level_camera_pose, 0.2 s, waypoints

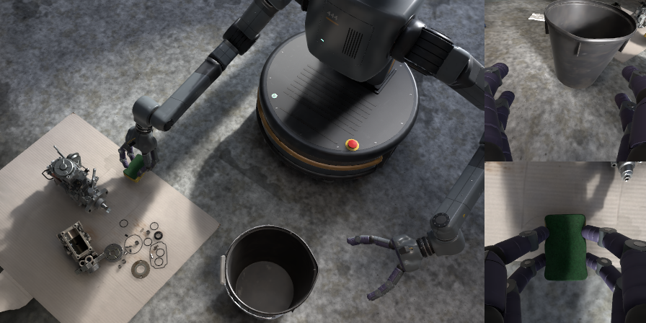R -341 1755 903, -23 91 -34, -83 0 55, 44, tips 22 -31 176, 22 32 176, -22 34 176, -22 -34 177. L 419 1557 459, -87 45 -21, -27 -7 96, 151, tips 22 88 176, 22 -88 176, -22 -88 176, -22 88 176. Camera 1823, 3 88 47, 100 -3 0
R415939476477591466417500555044t500500500i500500500m500500500r500500500 L605889365413545479473493596151t500500500i500500500m500500500r500500500

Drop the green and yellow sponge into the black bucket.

R424932472478591464416501554029t500502499i500498500m500495499r500505498
